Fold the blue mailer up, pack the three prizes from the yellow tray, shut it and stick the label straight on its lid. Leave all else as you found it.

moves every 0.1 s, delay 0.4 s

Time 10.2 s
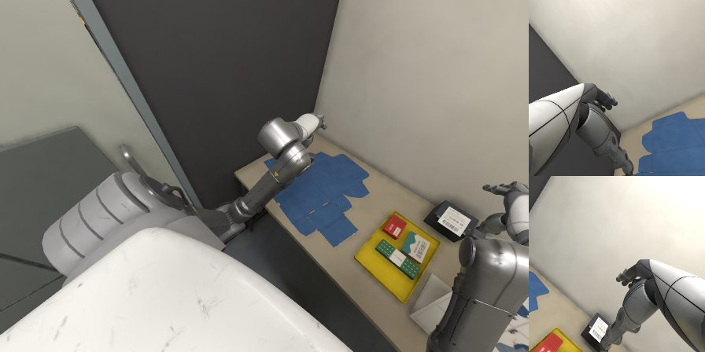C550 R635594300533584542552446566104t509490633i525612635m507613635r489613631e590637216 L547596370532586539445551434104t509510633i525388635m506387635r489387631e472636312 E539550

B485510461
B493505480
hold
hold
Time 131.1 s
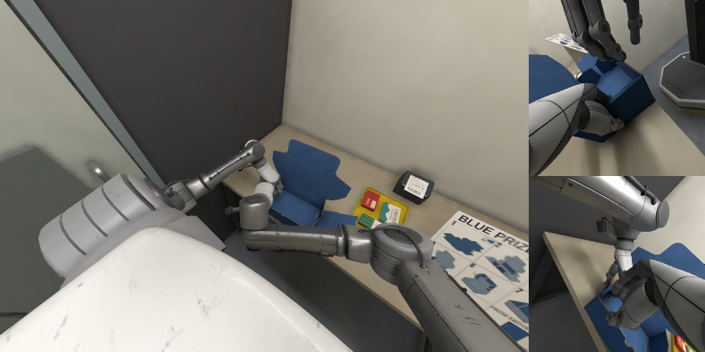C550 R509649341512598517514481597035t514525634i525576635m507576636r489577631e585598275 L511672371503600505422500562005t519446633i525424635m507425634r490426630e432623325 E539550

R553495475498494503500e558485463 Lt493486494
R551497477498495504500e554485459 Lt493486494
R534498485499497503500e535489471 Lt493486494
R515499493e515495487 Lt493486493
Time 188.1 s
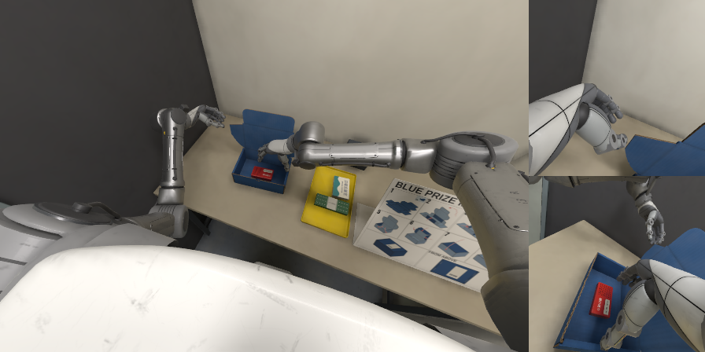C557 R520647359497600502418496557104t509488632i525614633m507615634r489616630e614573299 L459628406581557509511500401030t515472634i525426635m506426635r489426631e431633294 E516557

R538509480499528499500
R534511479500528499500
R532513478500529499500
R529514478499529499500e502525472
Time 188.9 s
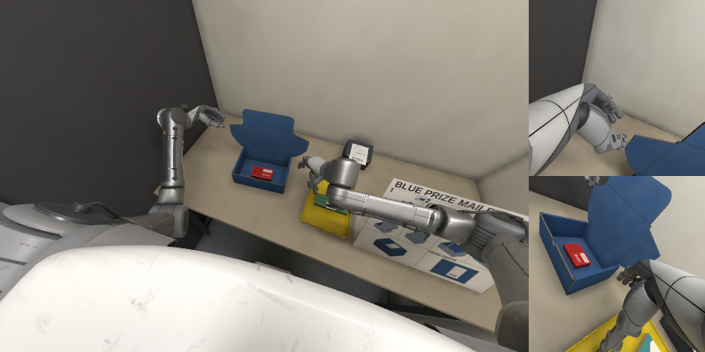C557 R552653344498600503485497599104t508487632i525615633m507615634r489616630e631598267 L459628406581557509511500401030t515472634i525426635m506426635r489426631e430633294 E516557

R521513482499522498500
R512509488499514498500
R504504494499506499500
R500501498
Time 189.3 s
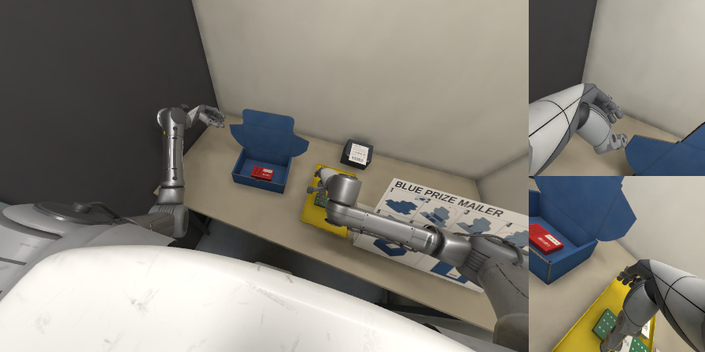C557 R563658336499600503524498597104t508487632i525615633m507615634r489616630e629607257 L459627406581557509511500401030t515472634i525426635m506426635r489426631e431633295 E516557

hold
hold
hold
Rt500504501i500499501m500497501r500497502
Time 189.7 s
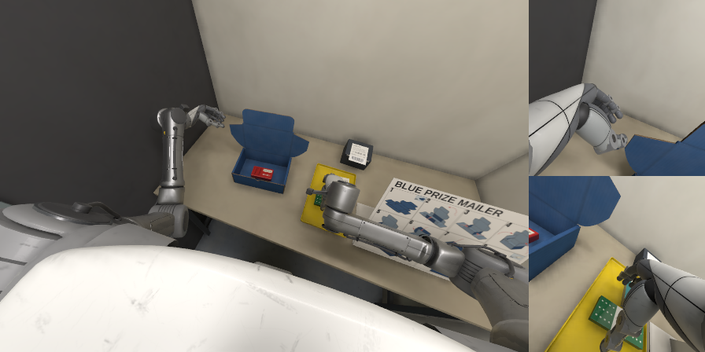C557 R566661333501600502536498593104t508487632i525615633m507615634r489616630e628610255 L459628406581557509511500401030t515472634i525426635m506426635r489426631e431633295 E516557

Rt501507502i500495502m500493501r500494502
Rt501510502i500492502m500490501r500491501
Rt501509501i500490501m500489500r500489500
Ri500491500m500489500r500489500
Rt501504500i500491500m500489500r500489500
Rt501505500m500495500r500495500
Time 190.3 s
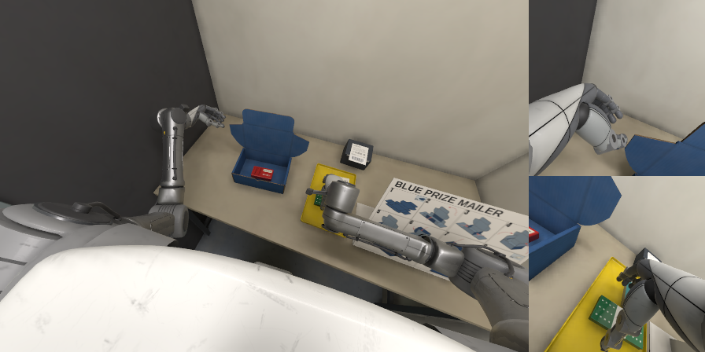C557 R566661333501600502536498593100t509493633i525610635m507608635r489610631e628610255 L459627406581557509511500401030t515472634i525426635m506426635r489426631e431633295 E516557

Rt501505500i500494500m500496500r500495500
Rt501505500i500495500r500497500
Rt501505500
Rt500505500i500497500m500498500
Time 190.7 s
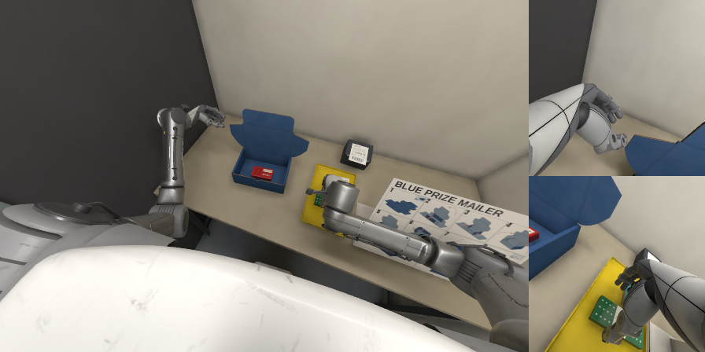C557 R566661333501600502536498593080t510501634i524599635m506596635r489597631e628610255 L459627406581557509511500401030t515472634i525426635m506426635r489426631e431633295 E516557

Rt500501500i500499500m500499500
Rt500501500
hold
hold
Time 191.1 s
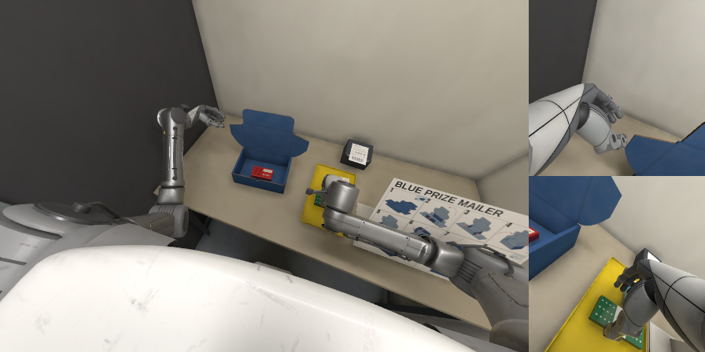C557 R566661333501600502536498593070t512508634i524593635m506594635r489594631e628610255 L459627406581557509511500401030t515472634i525426635m506426635r489426631e431633295 E516557

hold
R500505499e500498501
R500514498e499501499
R500519498
R500518498
R500516498
R500515498
R500511499
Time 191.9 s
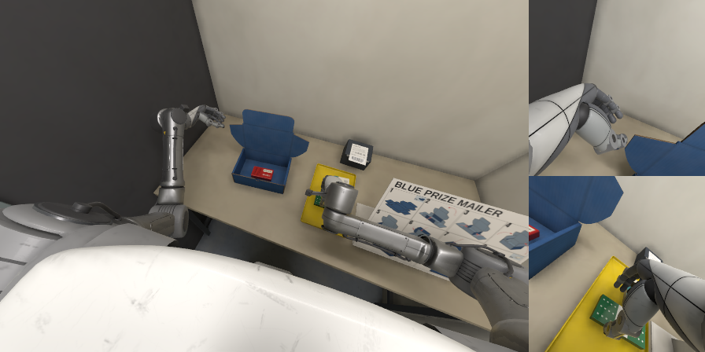C557 R566665333501600501536498593069t512508634i524593635m506593635r489594631e627611254 L459628406581557509511500401030t515472634i525426635m506426635r489426631e431633295 E516557

R500505499
hold
hold
hold
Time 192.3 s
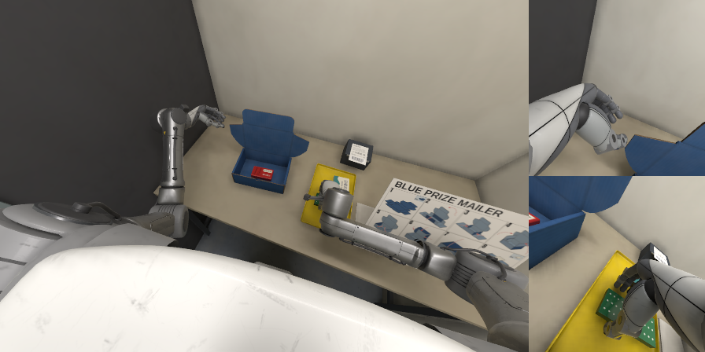C557 R566671332501600501536498593069t512508634i524593635m506593635r489594631e626614252 L459628406581557509511500401030t515472634i525426635m506426635r489426631e431633295 E516557

Rt501504500i500496500m500497500r500496500
Rt501505500i500494500m500495500r500495500
Rt501505500m500495500r500495500
Rt501505500i500495500m500495500r500495500
Rt501504500i500495500m500495500r500495500
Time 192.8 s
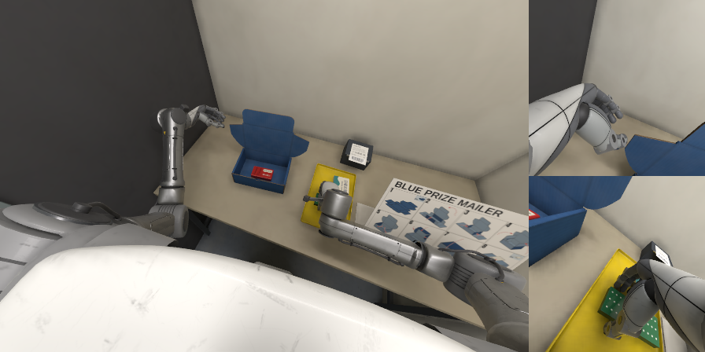C557 R566672333501600501536498593068t512509634i524593635m506593635r489594631e626614252 L459628406581557509511500401030t515472634i525426635m506426635r489426631e431633295 E516557

Rt501504500i500495500m500495500r500495500
Rt500499500i500495500m500495500r500495500
Rt500502500i500499500m501500500r500495500
Rt500508500i500498500m500500499
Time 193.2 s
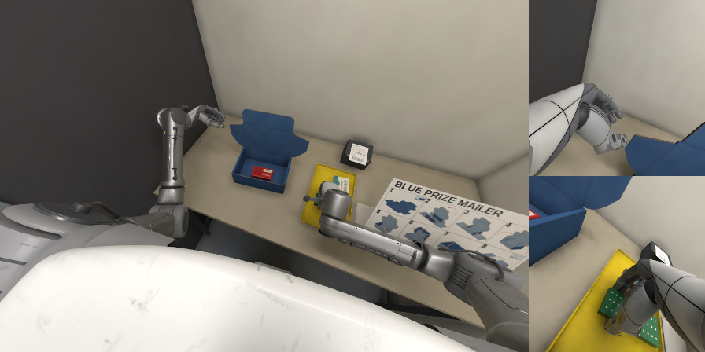C557 R566672333501600501536498593055t513515634i524586635m506586635r489587631e626614252 L459628406581557509511500401030t515472634i525426635m506426635r489426631e431633295 E516557

Rt501515499i500496500m500499500r500499500
Rt501517498i500494499m499497499r500498500
Rt501516498i500492499m500495500
Rt501515498i499491499m500494499
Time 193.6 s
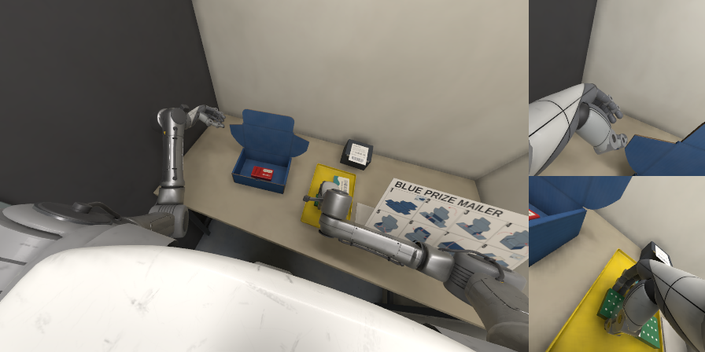C557 R566672333501600501536498593054t513514634i524583635m507584635r489582631e626614252 L459628406581557509511500401030t515472634i525426635m506426635r489426631e431633295 E516557

Rt501514498
Rt501515498
R500494499t501515498r500497499
R500484499t501515498
R500475499t501515498e506491507
R500473499t501515498e506490509
R500479500t500515498r500499500e504492507
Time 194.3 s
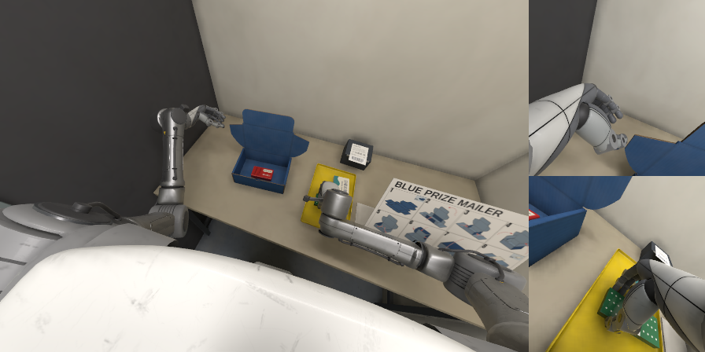C557 R566672333501600502536498593051t513517634i524583635m507584635r489583632e626614252 L459628406581557509511500401030t515472634i525426635m506426635r489426631e431633295 E516557

Rt500515498
R501497499t500515498
Rt500515498
Rt500515498r500499500
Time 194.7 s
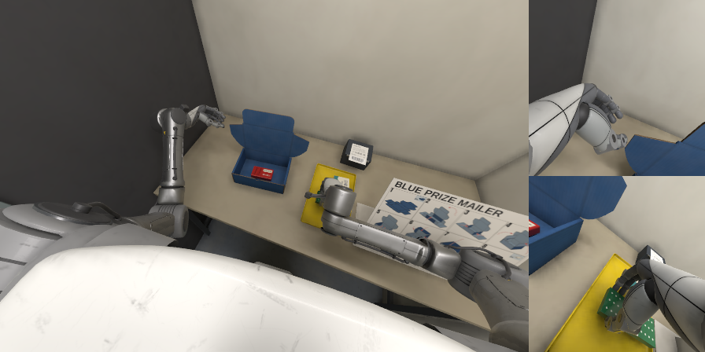C557 R566663333501600502536498593051t513517634i524583636m507584635r489581631e628610255 L459628406581557509511500401030t515472634i525426635m506426635r489426631e431633295 E516557

Rt500515498
Rt500515498
R495494503t500515498
R487484511500499500500t500515498
R478474521500498500500t500515498
R470466528500497500500t500515498e480492542
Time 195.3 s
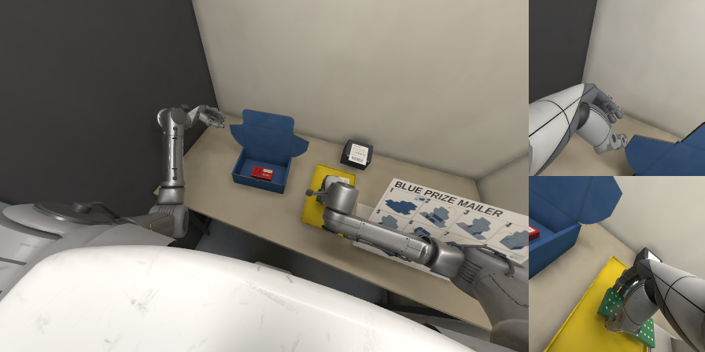C557 R566662333501600502536498593051t513517634i524583636m507584635r489579631e628610255 L459628406581557509511500401030t515472634i525426635m506426635r489426631e431633295 E516557

R463464531500497500500t500515498e474490547
R458467531500497500500t500515498e467490547
R452474529500497500500t500515498e461493544
R448483526t500515498e455496541
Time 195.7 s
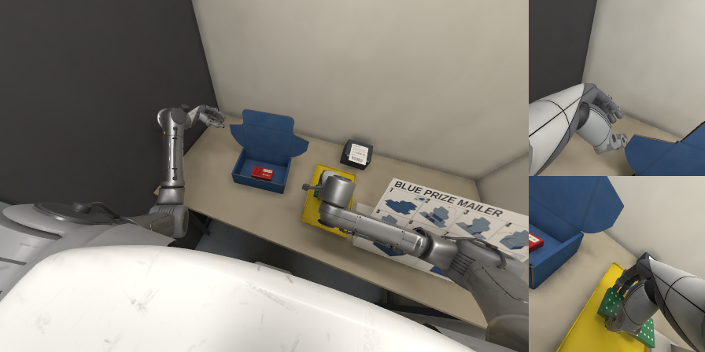C557 R560655339501600501535499594051t513517634i524583636m507584635r489579631e623609265 L459628406581558509511500401030t515472634i525426635m506426635r489426631e431633295 E516557

R444491523501498500500t500515498e451497536
R442496521t500515498e448497531
R441498520501499500500t500515498e446496527
R441500520501499500500t500515498e445495525
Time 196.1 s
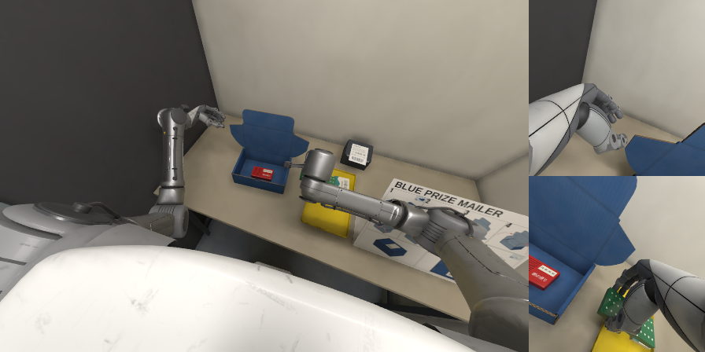C557 R542643351501600501531499595051t513517634i524583636m507584635r489579631e607606283 L459628406581558509511500401030t515472634i525426635m506426635r489426631e431633294 E516557

R441500520t500515498e445492522
R442500519501498501500t499515498e445490518
R449500517t499515498e450489513
R459500513t499515498e460488511
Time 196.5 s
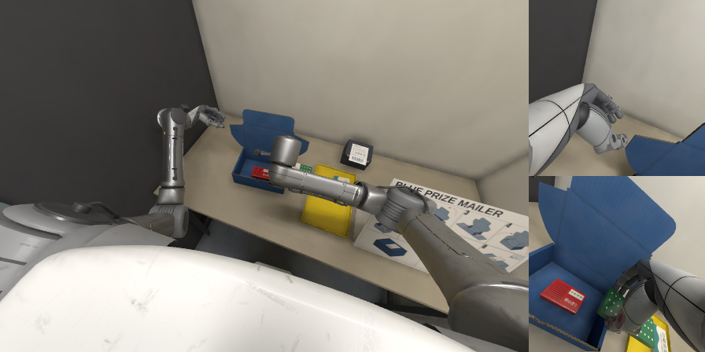C557 R518642361501600501529499596051t513517634i524583636m507584635r489579631e586604295 L459628406581557509511500401030t515472634i525426635m506426635r489426631e431633294 E516557

R474500508t499515498e475488509
R489499503t499515498
Rt499515498
Rt499515498
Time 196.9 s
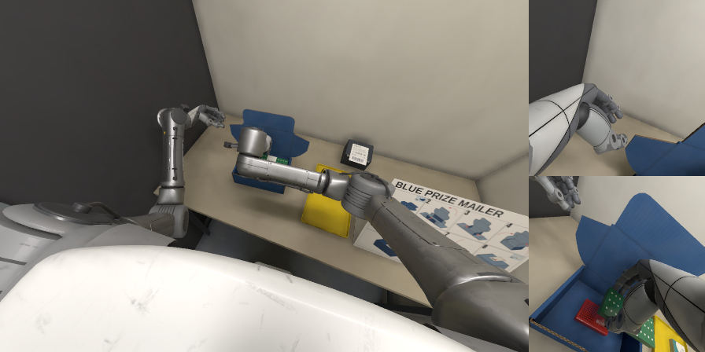C557 R496642369501600501527499596051t513517634i524583636m507584635r489579631e566600301 L459628406581557509511500401030t515472634i525426635m506426635r489426631e431633294 E516557

Rt499515498
Rt499515498
Rt499515498
R501507499t499515498e500497502
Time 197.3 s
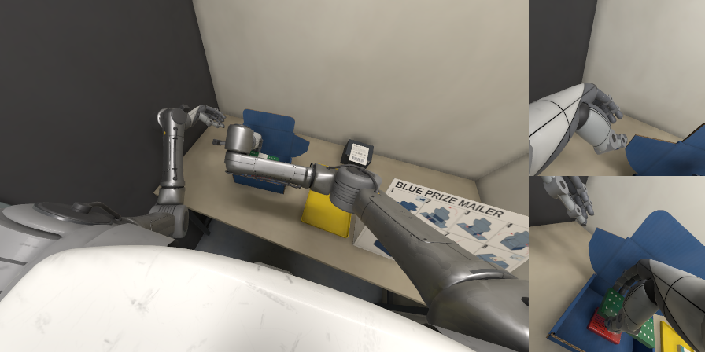C557 R491642370501600502527498596051t513517634i524583636m507584635r489579631e563598303 L459628406581557509511500401030t515472634i525426635m506426635r489426631e431633294 E516557

R501522499t499515498e502493505
R502536499t499515498e501491506
R502545499t499515498e498494504
R502544499t499515498e494495503
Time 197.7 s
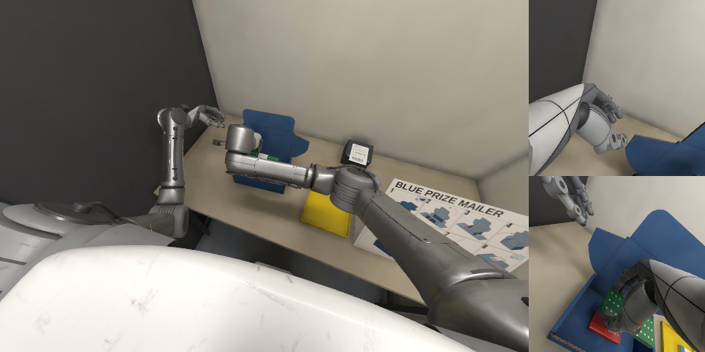C557 R491643370500600502527498596051t513517634i524583636m507584635r489579631e563598303 L459628406581557509511500401030t515472634i525426635m506426635r489426631e431633294 E516557

R501536498t499515498e493495503
R501522499t499515498e494495502
R501510498t499515498
Rt499515498i500492499r500499500
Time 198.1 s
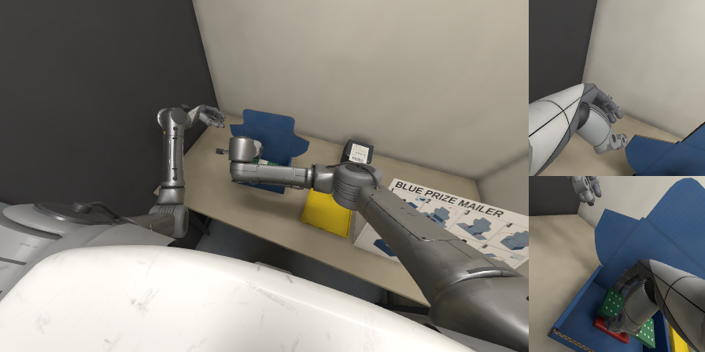C557 R491658370501600502527498596051t513517634i524583636m507584635r489579631e563595304 L459628406581557509511500401030t515472634i525426635m506426635r489426631e431633294 E516557

Rt498515498
R501501499499500500500t498515498
Rt498515498
Rt498515498
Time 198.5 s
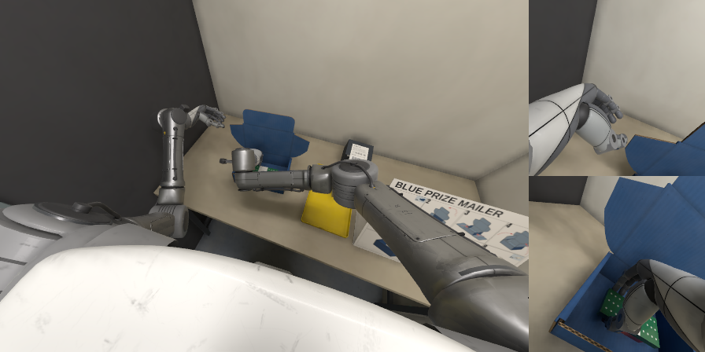C557 R491667371501600502527497596050t513517634i524583635m507583635r489579631e562594305 L459628406581557509511500401030t515472634i525426635m506426635r489426631e431633294 E516557

Rt499508499i500496500m500498500
Rt500501500i500500501m500499500r500499500
Rt500499500i500501500m500501500r500501500
hold
Rt500499500i500501499m500501500r500502500
Ri500501500m500501500r500503501
